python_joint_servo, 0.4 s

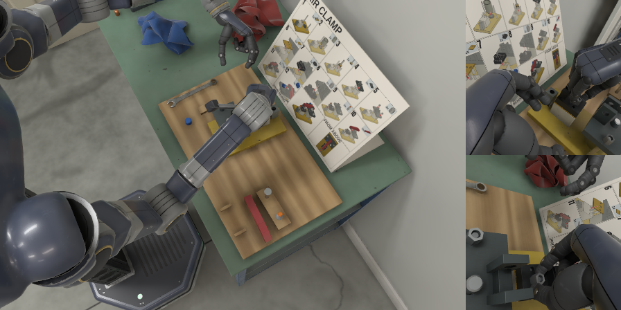R joints -26 32 12 76 14 -76 -40, 551 14 103, 6 -4 -100, 60 80 1, 2, tips 14 34 124, 17 59 126, 6 44 66, -9 40 59, -21 40 53. L joints 38 62 -74 43 120 -75 -29, 565 149 159, -46 -62 -64, -80 60 0, 53, tips 15 -13 125, 24 -81 126, 7 -81 126, -10 -40 66, -21 -39 59. Torso joints 696. Base. Camera 267 -411 1049, 16 33 -93, 88 -48 -2
right.servo_j([-0.448, 0.558, 0.202, 1.329, 0.248, -1.320, -0.697])
right.gripper.move(0.002)
right.move_thumb(0.014, 0.034, 0.124)
right.move_index(0.017, 0.059, 0.126)
right.move_middle(0.006, 0.044, 0.066)
right.move_ring(-0.009, 0.040, 0.059)
right.move_little(-0.021, 0.040, 0.053)
left.servo_j([0.664, 1.089, -1.289, 0.751, 2.103, -1.311, -0.513])
left.gripper.move(0.053)
left.move_thumb(0.015, -0.013, 0.125)
left.move_index(0.024, -0.081, 0.126)
left.move_middle(0.007, -0.081, 0.126)
left.move_ring(-0.010, -0.040, 0.066)
left.move_little(-0.021, -0.039, 0.059)
torso.move(0.696)
base.move(0.000, 0.000, 0.000)

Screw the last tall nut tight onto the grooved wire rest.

right.servo_j([-0.280, 0.792, 0.115, 0.951, 0.554, -1.591, -1.438])
right.gripper.move(0.008)
right.move_thumb(0.014, 0.031, 0.124)
right.move_index(0.017, 0.062, 0.125)
right.move_middle(0.006, 0.044, 0.067)
left.servo_j([0.664, 1.089, -1.289, 0.751, 2.103, -1.311, -0.514])
